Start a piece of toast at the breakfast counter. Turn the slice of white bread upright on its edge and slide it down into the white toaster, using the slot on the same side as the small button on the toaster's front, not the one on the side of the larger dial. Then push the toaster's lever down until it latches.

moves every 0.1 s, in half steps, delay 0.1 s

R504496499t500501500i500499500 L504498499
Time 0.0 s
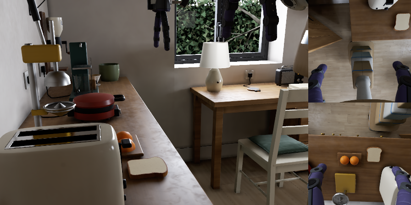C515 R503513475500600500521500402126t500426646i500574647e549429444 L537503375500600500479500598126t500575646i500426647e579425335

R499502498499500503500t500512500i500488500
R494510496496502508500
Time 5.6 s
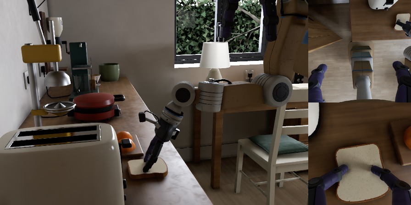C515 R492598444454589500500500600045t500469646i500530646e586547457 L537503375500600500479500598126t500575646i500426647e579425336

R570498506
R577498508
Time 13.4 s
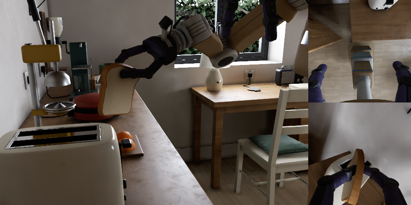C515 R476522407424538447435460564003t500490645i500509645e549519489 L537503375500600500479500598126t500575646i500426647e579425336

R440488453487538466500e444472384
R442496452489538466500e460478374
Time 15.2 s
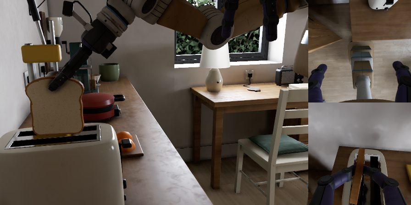C515 R450526388431570482475500597003t500490645i500509645e536501444 L537503375500600500479500598126t500575646i500426647e579425336

hold
hold
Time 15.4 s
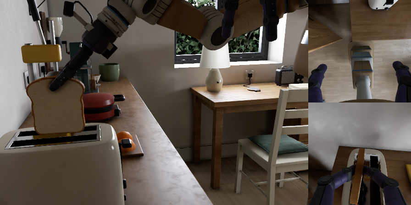C515 R450526388431570482475500597003t500490645i500509645e536501444 L537503375500600500479500598126t500575646i500426647e579425336

hold
hold
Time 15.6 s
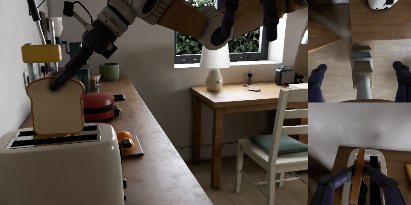C515 R450526388431570482475500597003t500490645i500509645e536501444 L537503375500600500479500598126t500575646i500426647e579425336

R504504501500496500500
R503512503500492500500
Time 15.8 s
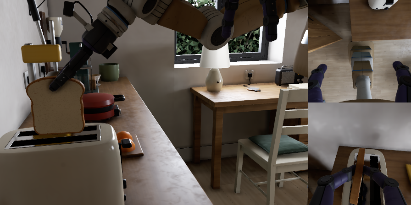C515 R450526388431570482474500597003t500490645i500509645e536501444 L537503375500600500479500598126t500575646i500426647e579425336

R503522503500490500500
R503528503500492500500
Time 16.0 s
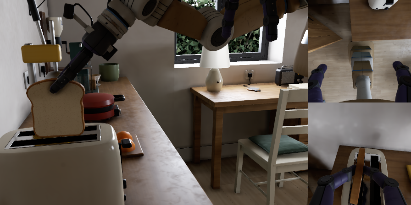C515 R450528388432570480471500596003t500490645i500509645e537502445 L537503375500600500479500598126t500575646i500426647e579425336

R505538503
R504544501
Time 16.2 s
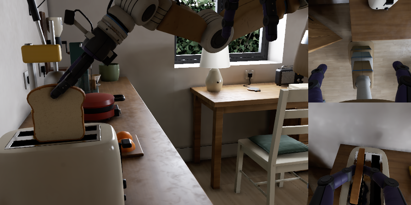C515 R450532388433571478469500595003t500490645i500509645e537504446 L537503375500600500479500598126t500575646i500426647e579425336

R504548499
R504552501
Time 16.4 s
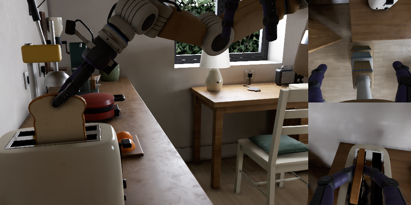C515 R450537388433571478469500595003t500490645i500509645e538506446 L537503375500600500479500598126t500575646i500426647e579425336

R504548501
R504538501
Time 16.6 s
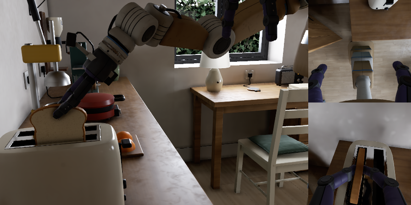C515 R450543388433571478469500595003t500490645i500509645e539508447 L537503375500600500479500598126t500575646i500426647e579425336

R504526501
R504514499
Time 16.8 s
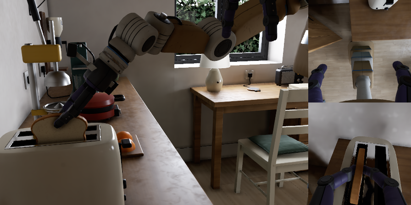C515 R450547388433571478469500595003t500490645i500509645e539509447 L537503375500600500479500598126t500575646i500426647e579425336

hold
hold
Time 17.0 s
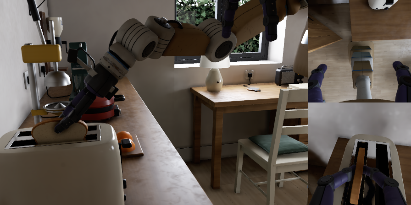C515 R450549388433571478469500595003t500490645i500509645e539509446 L537503375500600500479500598126t500575646i500426647e579425336

R504496501
hold
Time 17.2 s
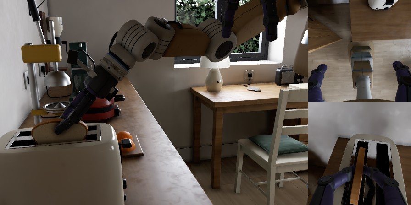C515 R450549388433571478469500595003t500490645i500509645e539509447 L537503375500600500479500598126t500575646i500426647e579425336

Rt500501500i500498500
Rt500498500i500502500
Rt500492501i500508501
Rt500489501i500512501
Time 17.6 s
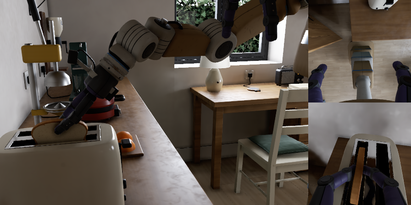C515 R450549388433571478469500595007t500487645i500511645e539509447 L537503375500600500479500598126t500575646i500426647e579425336

Rt500490501i500511501
hold
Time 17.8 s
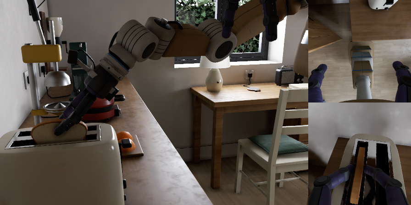C515 R450549388433571478469500595023t500480646i500519646e539509447 L537503375500600500479500598126t500575646i500426647e579425336

hold
hold
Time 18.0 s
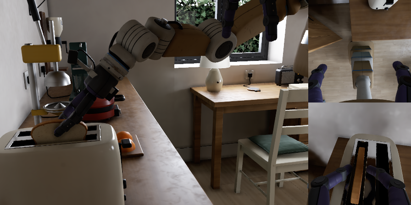C515 R450549388433571478469500595027t500477646i500521646e539509447 L537503375500600500479500598126t500575646i500426647e579425336

hold
R506496500
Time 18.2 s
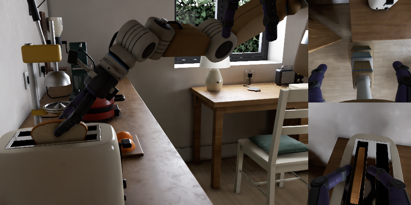C515 R450549388433571478469500595028t500477646i500522646e539509447 L537503375500600500479500598126t500575646i500426647e579425336

R508494499
R515486501e498498507
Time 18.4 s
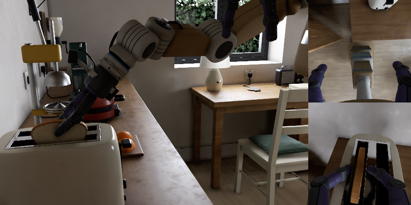C515 R450548388433570478469500595028t500477646i500522646e540509447 L537503375500600500479500598126t500575646i500426647e579425336

R525478504e498504513
R536472507500498500500
